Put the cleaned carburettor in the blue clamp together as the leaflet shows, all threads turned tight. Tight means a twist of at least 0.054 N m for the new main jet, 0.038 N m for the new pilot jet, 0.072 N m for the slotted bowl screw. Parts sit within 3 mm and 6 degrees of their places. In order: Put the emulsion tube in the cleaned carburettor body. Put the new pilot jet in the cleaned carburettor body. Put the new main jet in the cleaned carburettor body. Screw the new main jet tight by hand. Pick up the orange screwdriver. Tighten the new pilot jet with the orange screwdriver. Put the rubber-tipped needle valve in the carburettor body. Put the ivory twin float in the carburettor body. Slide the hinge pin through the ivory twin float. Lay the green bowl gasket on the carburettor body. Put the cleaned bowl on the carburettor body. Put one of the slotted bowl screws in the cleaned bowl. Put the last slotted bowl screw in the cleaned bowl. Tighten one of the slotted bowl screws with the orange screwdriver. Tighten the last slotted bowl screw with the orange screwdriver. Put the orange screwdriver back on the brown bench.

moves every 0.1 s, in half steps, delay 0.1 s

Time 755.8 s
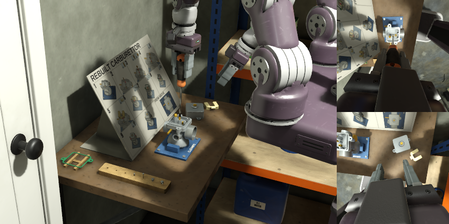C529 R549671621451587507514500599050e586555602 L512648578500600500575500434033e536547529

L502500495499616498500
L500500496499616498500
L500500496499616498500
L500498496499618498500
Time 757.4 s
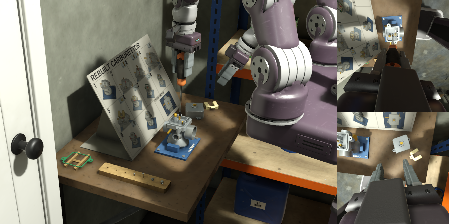C529 R549671621451587507514500599050e586555602 L513647578499600499590500457033e536546529

L499498498502384499500
L501498497502384499500
L501498497501382502500
L499498498501382502500
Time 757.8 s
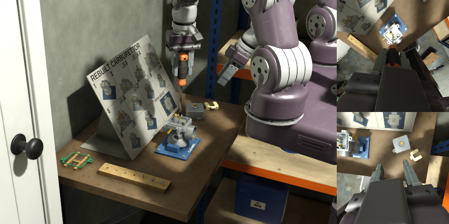C529 R549671621451587507514500599050e586555602 L512647578500600500590500544033e536546529

L499500498500392500500
L499502496500434500500
hold
L504500494
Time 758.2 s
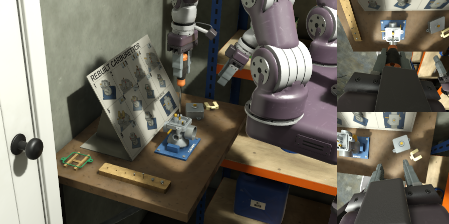C529 R549671621451587507514500599050e586555602 L512648578500600500556500583033e536547529

L509500494500500500500
L509500494
L505498496499502498500
L501500497499510496500
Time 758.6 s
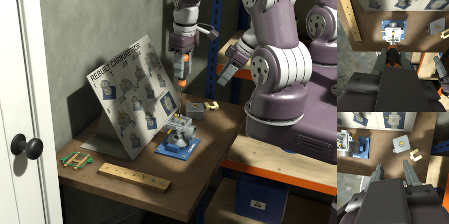C529 R549671621451587507514500599050e586555602 L513648578498600500556501583033e537546529

L497502499499518496500
L499502498501514497500
hold
L501500497
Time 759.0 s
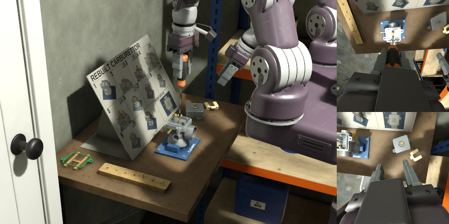C529 R549671621451587507514500599050e586555602 L512648578500600500563500578033e536547529

hold
L499500498500508500500
L501500497499550498500
L501500497499594498500
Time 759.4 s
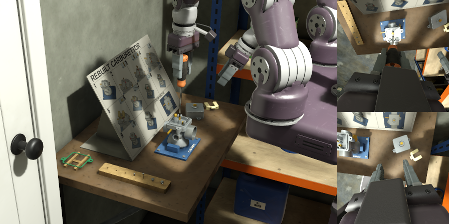C529 R549671621451587507514500599050e586555602 L512648578500600500569500572033e536547529

L501500497501612497500
L503500497501616497500
L503500497500616500500
L503500497499616498500
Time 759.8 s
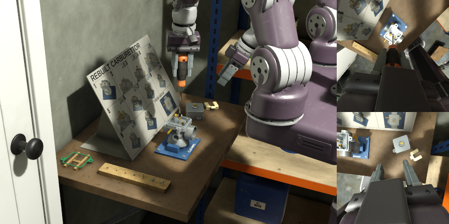C529 R549671621451587507514500599050e586555602 L512648578499600500599501484033e536547529

L500500496499618498500
L500500496499616498500
L500500496499618498500
L500500496499616498500
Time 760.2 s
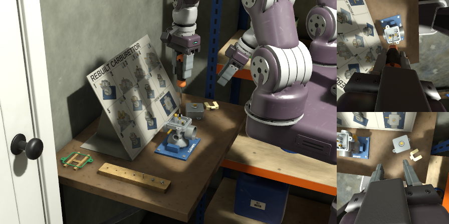C529 R549671621451587507514500599050e586555602 L512648578499600500558500419033e536547529

L500500496499616498500
L500500496499616498500
L500498496499616498500
L500498496500608500500
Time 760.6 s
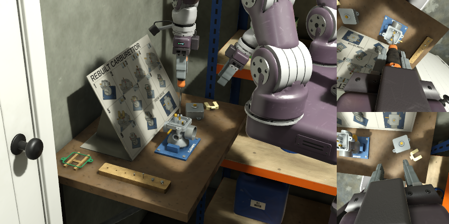C529 R549671621451587507514500599050e586555602 L512648578500600500463500407033e536547529

L503494497
L501490497500496500500
L501490497500440500500
L501494497500400500500
